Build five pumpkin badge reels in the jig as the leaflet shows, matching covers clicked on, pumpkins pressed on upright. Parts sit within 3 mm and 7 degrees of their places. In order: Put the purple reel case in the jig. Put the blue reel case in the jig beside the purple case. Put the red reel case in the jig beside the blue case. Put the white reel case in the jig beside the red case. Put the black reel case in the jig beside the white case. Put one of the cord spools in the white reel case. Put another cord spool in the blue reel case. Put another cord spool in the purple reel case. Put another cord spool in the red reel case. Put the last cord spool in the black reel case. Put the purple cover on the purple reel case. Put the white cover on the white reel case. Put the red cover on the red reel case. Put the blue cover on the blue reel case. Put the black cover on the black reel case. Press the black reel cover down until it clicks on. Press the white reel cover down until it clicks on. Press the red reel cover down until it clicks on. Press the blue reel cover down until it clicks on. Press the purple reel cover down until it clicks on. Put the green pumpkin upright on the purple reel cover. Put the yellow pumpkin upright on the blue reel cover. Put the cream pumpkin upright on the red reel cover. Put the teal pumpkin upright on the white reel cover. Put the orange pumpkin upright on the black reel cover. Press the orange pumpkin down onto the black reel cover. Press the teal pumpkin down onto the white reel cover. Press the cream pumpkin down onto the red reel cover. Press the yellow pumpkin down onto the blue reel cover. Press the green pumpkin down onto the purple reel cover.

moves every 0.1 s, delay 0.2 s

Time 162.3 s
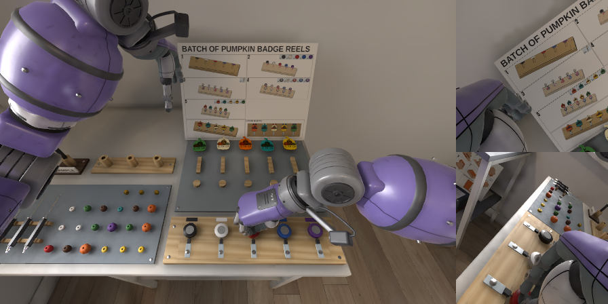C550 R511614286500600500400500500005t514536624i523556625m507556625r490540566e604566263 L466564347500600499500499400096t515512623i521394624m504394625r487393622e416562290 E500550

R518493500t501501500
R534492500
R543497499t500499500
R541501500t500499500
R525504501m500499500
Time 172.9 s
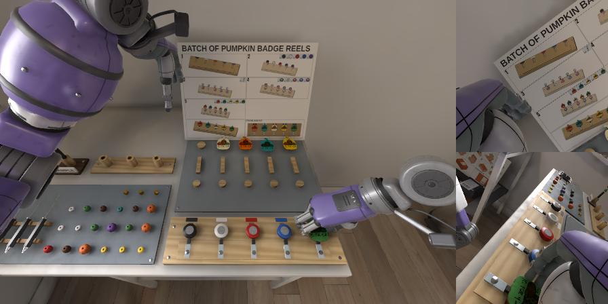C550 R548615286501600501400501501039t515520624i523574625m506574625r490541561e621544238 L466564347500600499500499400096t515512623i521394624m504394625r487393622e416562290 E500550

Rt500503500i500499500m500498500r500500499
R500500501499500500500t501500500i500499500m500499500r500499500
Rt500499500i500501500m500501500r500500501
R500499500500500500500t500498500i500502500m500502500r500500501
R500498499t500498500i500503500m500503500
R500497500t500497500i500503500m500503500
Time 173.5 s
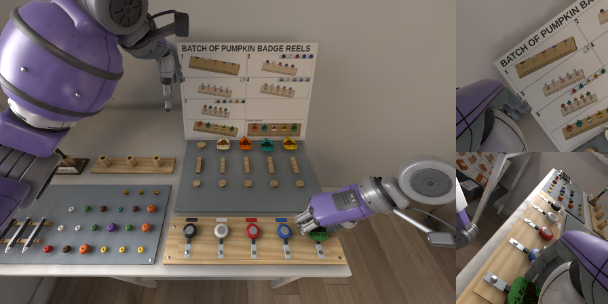C550 R548615286501600500400501501041t515518625i524575625m506574625r490541561e621544238 L466564347500600499500499400096t515512623i521394624m504394625r487393622e416562290 E500550

R500496500t500495500i500504500m500505500r500500501
R500494500t500496500r500499503
R500492501r500499504
R500491505
R500495518r500500502
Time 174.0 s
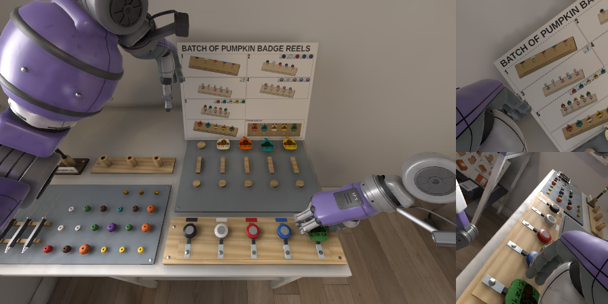C550 R548612286501600501400501501051t515514625i524580625m507580626r490540563e621543238 L466564347500600499500499400096t515512623i521394624m504394625r487393622e416562290 E500550

R500499532
R500500544e490516529
R500500549
R500500551
R500501550
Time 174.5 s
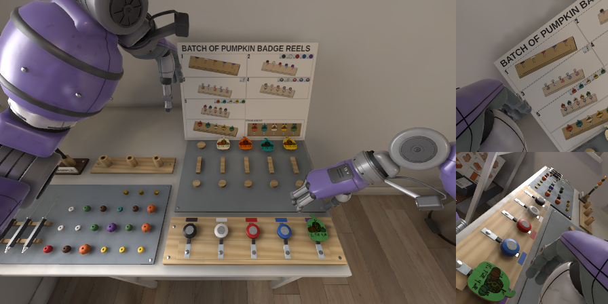C550 R549610301501600501400501501052t515513625i524580625m507581626r490540566e618548246 L466564347500600499500499400096t515512623i521394624m504394625r487393622e416562290 E500550

R500500552
R500500551
R500500552e473506537
R500500551500500500500e471502537
R501500550
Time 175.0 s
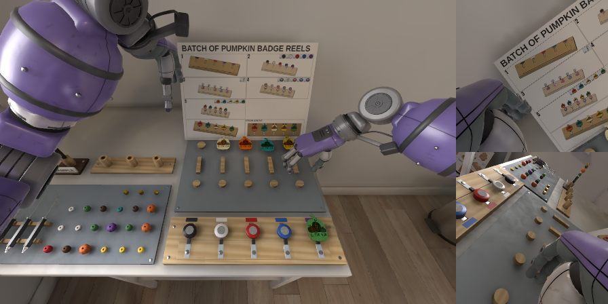C550 R549611328500600500400500501052t515513625i524580625m507581626r490540566e608556265 L466564347500600499500499400096t515512623i521394624m504394625r487393622e416562290 E500550

R501501550
R500506545
R500512535
R500510520
hold
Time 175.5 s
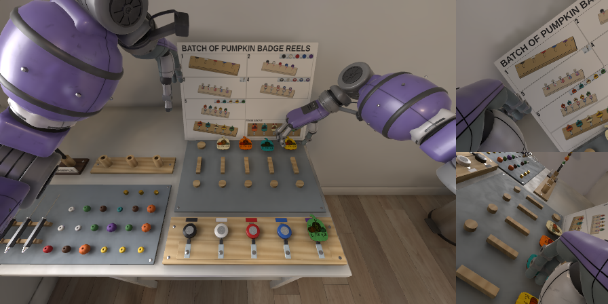C550 R549612353500600499400500501052t515513625i524580625m507581626r490540566e589557284 L466564347500600499500499400096t515512623i521394624m504394625r487393622e416561290 E500550

hold
hold
hold
R501506500500499500500
R501510500500498500500
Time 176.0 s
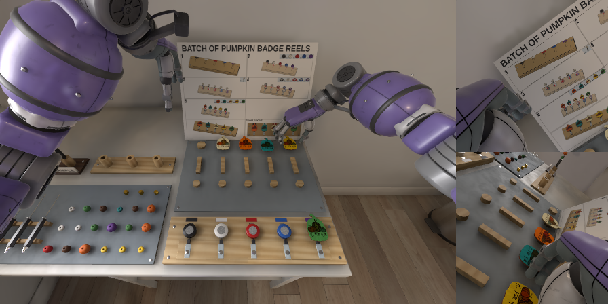C550 R549614356500600500400500501052t515513625i524580625m507581626r490540566e583557288 L466564347500600499500499400096t515512623i521394624m504394625r487393622e416561290 E500550

R500510500
R500508500
hold
hold
hold
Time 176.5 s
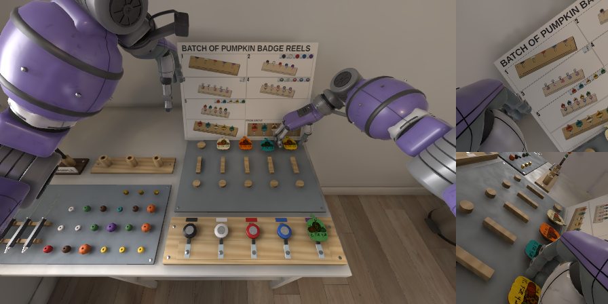C550 R549618356500600500400500499052t515513625i524580625m507581626r490540566e581558289 L466564347500600499500499400096t515512623i521394624m504394625r487393622e416562290 E500550

hold
R500499500
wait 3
Rt500505500i500495500m500495500
hold
Rt500505500i500495500m500495500
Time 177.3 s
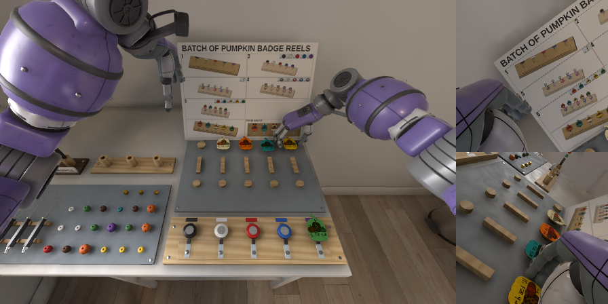C550 R549618356500600500400500499052t515513625i524580625m507580626r490540566e581558289 L466564347500600499500499400096t515512623i521394624m504394625r487393622e416561290 E500550

Rt500505500i500495500m500494500
Rt500504500i500495500m500494500
Rt500499500i500495500m500494500
Rt500504499i500499500m500499499
Rt501507499m500499499r500500497
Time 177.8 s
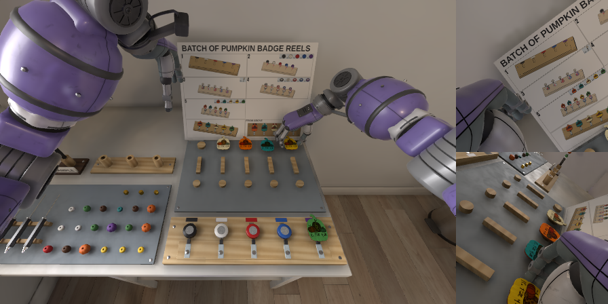C550 R549618356500600500400500499039t515518625i524573625m507573626r490540566e581558289 L466564347500600499500499400096t515512623i521394624m504394625r487393622e416561290 E500550

R500496500t501509499i500499500m500498499
R500490500r500500497
R499485496r500500497
R497485489
R495488480500501501500e526498483
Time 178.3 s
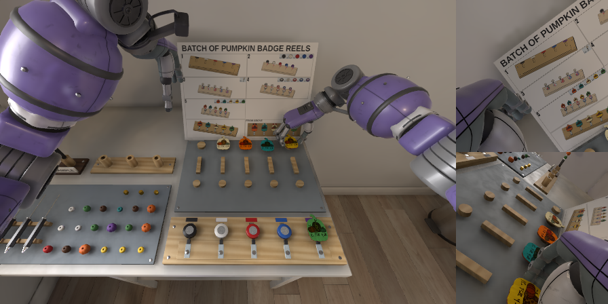C550 R549615356500600500400500499039t515519624i524573626m507573626r490540563e582558289 L466564347500600499500499400096t515512623i521394624m504394625r487393622e416562290 E500550

R493494470t500506499i499497499r500501499
R491499461
R488501455
R487501452
R487501450e526497471
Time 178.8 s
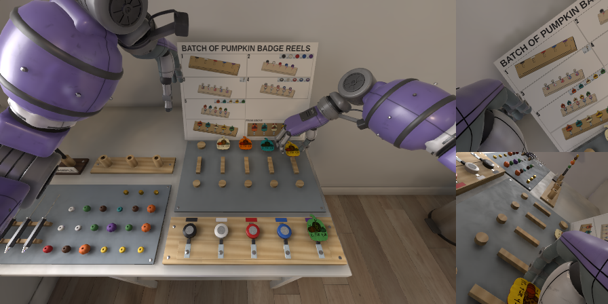C550 R545611342500600501400500500039t515519624i523573625m507573626r490541560e595557279 L466564347500600499500499400096t515512623i521394624m504394625r487393622e416561290 E500550

R487500451e523494473
R487500451
R487501451
R487501451
R487500451
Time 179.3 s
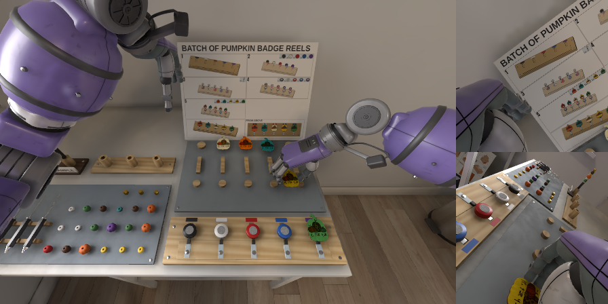C550 R538611315500600501400500500039t515519624i523573625m507573626r490541560e608556264 L466564347500600499500499400096t515512623i521394624m504394625r487393622e416561290 E500550

R487500451
R488500454499500501500
R490501462
R493501474
R497500488
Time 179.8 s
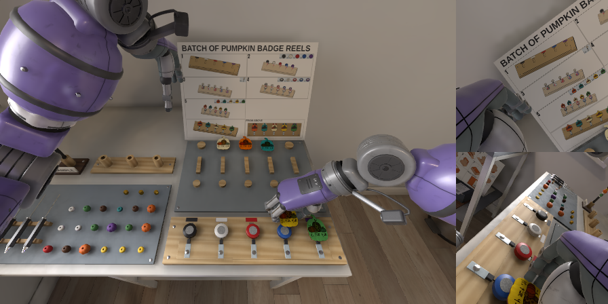C550 R531611290500600500400500500039t515519624i523573625m507573626r490541560e615553252 L466564347500600499500499400096t515512623i521394624m504394625r487393622e416561290 E500550

hold
hold
hold
R499504500501502500500
R498507500502503499500
R499507500502502499500
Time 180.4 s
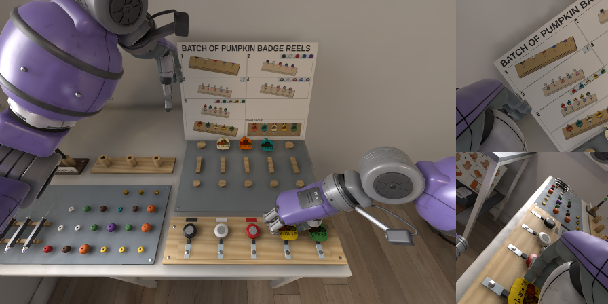C550 R530611285499600500400499500039t515519624i523573625m507573626r490541560e616553249 L466564347500600499500499400096t515512623i521394624m504394625r487393622e416561290 E500550

R500505500
hold
hold
hold
Rt500503500i500499500m500498500
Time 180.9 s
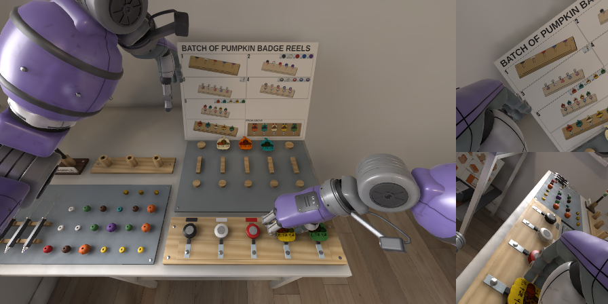C550 R530614285500600502400500503039t515519624i523573625m507573626r490541560e616554249 L466564347500600499500499400096t515512623i521394624m504394625r487393622e416561290 E500550

Rt500501500i500499500m500499500
Rt500499500i500501500m500501500
Rt500498500i500502500m500502500
R500499500t500498500i500503500m500503500
R500498500t500497500i500503500m500503500
R500495500t500496500i500505500m500506500r500500502
R500494500m500505499r500499504
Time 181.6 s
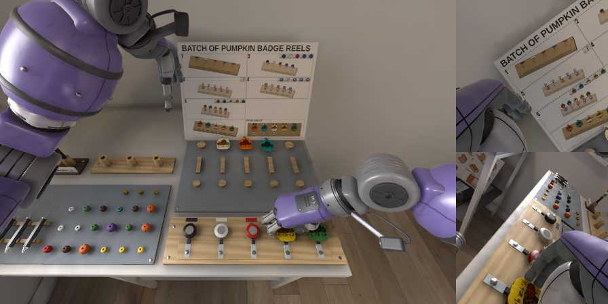C550 R530614285500600502400500503043t515517625i523575625m507575626r490541560e616554249 L466564347500600499500499400096t515512623i521394624m504394625r487393622e416561290 E500550

R499493502m500503499r500499504
R497492505r500500503e499496506
R492495515r500500502
R486499527
R480501538r500500501
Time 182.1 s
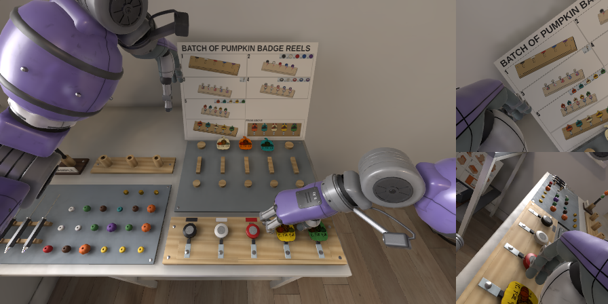C550 R529611286500600502400500503052t515513625i523580625m507581625r490540564e616553250 L466564347500600499500499400096t515512623i521394624m504394625r487393622e416562290 E500550

R478500544
R477500544
R477500544500499500500
R477500545
R478500544e468503532
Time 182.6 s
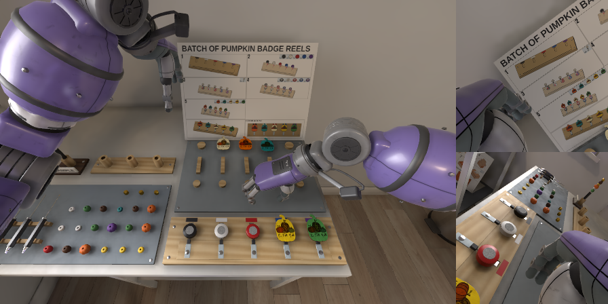C550 R520611305500600501400500503052t515513625i523580625m507581625r490540566e605560266 L466564347500600499500499400096t515512623i521394624m504394625r487393622e416562290 E500550

R477500544500500500500
R477499545
R477499545
R477499545501500500500
R477500545
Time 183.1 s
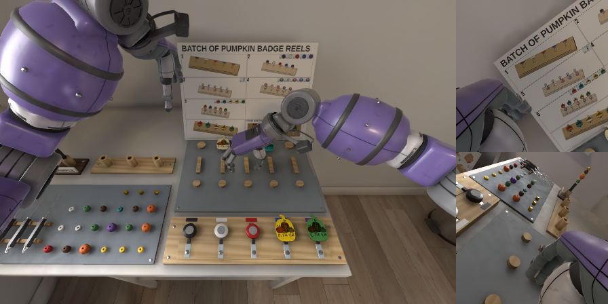C550 R507611329500600500400500501052t515513625i523580625m507581625r490540566e586563283 L466564347500600499500499400096t515512623i521394624m504394625r487393622e416562290 E500550

R478501544501499500500
R480507539
R484512531
R492509517
R498504506
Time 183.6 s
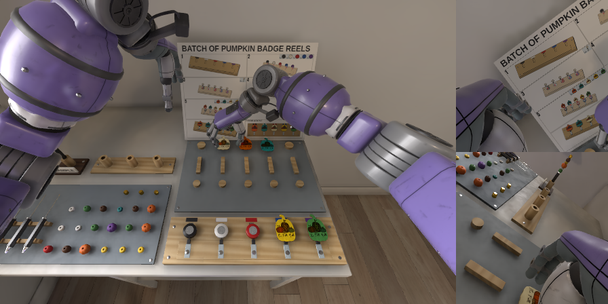C550 R496612352500600500400500500052t515513625i523580625m507581625r490540566e561561295 L466564347500600499500499400096t515512623i521394624m504394625r487393622e416562290 E500550

hold
R501501500500500500500
hold
hold
R499504500
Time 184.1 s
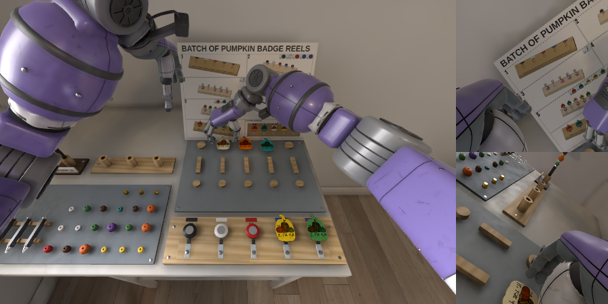C550 R494614357500600500400500500052t515513625i523580625m507581625r490540566e555560297 L466564347500600499500499400096t515512623i521394624m504394625r487393622e416562290 E500550

R499508500500500499500
R499509500
R500508500
hold
hold
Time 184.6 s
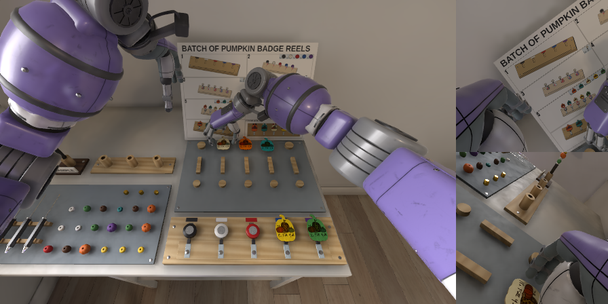C550 R493617357501600500400501500052t515513625i523580625m507581625r490540566e553561297 L466564347500600499500499400096t515512623i521394624m504394625r487393622e416562290 E500550

hold
Rt500505500i500495500m500495500
hold
Rt500505500i500495500m500495500
Rt500505500i500495500m500495500
Rt500504500i500495500m500495500
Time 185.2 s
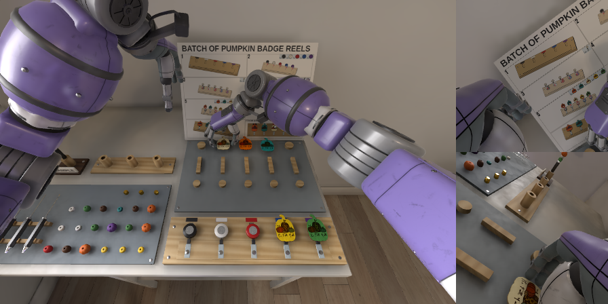C550 R493618357501600500400501500045t515516625i523576625m507577625r490540566e553561297 L466564347500600499500499400096t515512623i521394624m504394625r487393622e416562290 E500550

Rt500499500i500498500m500495500
Rt500503500m499500500
Rt501507499i500498500m500500499r500500498
R500497500r500500497
R500491500t500507499i500497500m500497500
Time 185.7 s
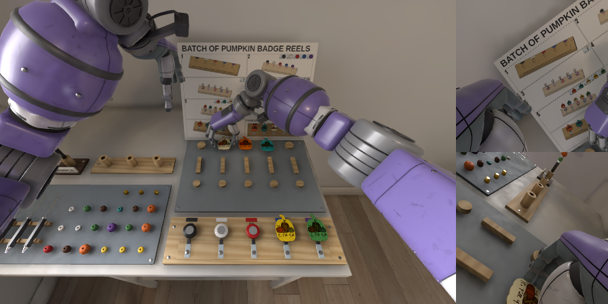C550 R493618357501600500400501500040t515517625i524573626m507572625r490540566e553561297 L466564347500600499500499400096t515512623i521394624m504394625r487393622e416562290 E500550

R501486496i500496499m500496500r500500497e511493501
R503485489t500505499
R506488480i499496499r500501498
R508495470
R510499462
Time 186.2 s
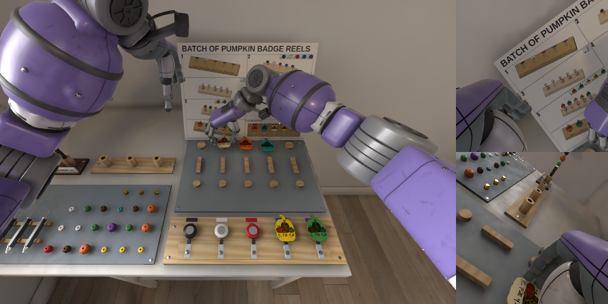C550 R494613354501600500400501500039t515519625i524573626m507573626r490540562e558560297 L466564347500600499500499400096t515512623i521394624m504394625r487393622e416562290 E500550

R512501456
R513501451e541505480
R513501450
R513501451
R513500451
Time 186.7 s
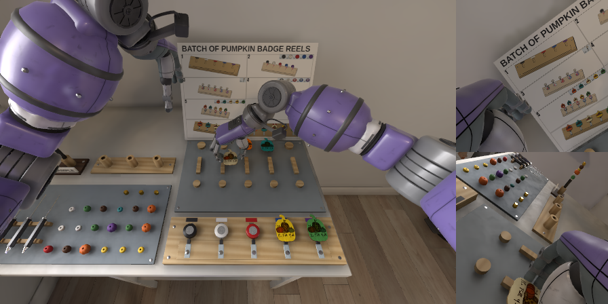C550 R499612334501600501400501500039t515519624i523573625m507573626r490541561e578563288 L466564347500600499500499400096t515512623i521394624m504394625r487393622e416562290 E500550

R513500451
R513500452
R513501451
R513501451e525495476
R512501454
